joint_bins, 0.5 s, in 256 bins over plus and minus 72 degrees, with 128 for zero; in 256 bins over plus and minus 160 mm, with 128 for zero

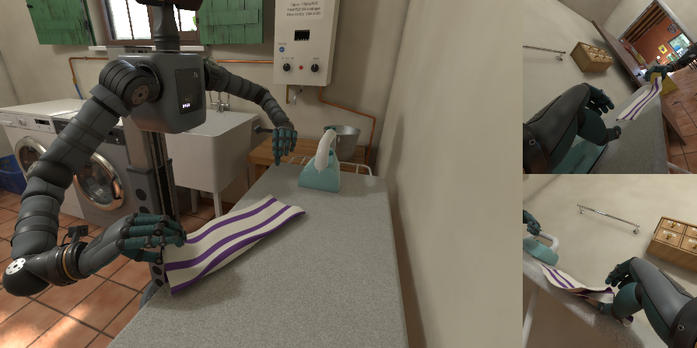R joints 151 141 -142 75 -25 76 74, 336 -402 922, 77 49 -42, 35 22 91, 37, tips 16 19 125, 21 69 125, 4 72 125, -12 74 122, -28 90 109. L joints 53 59 -83 106 7 31 53, 393 15 949, 19 -78 -60, -14 58 -80, 35, tips 15 -21 124, 21 -72 125, 4 -72 125, -12 -72 122, -28 -75 109. Torso joints 721. Camera 607 -688 1230, -32 85 -42, 93 36 1

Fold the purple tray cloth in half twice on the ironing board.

129 128 127 125 128 130 126 54 127 133 128 128 122 128 128 122 128 128 122 128 128 128 128 128 128 128 128 128 128 128 94 128 128 128 128 128 128 128 128 128 128 128 128 128 128 128 128
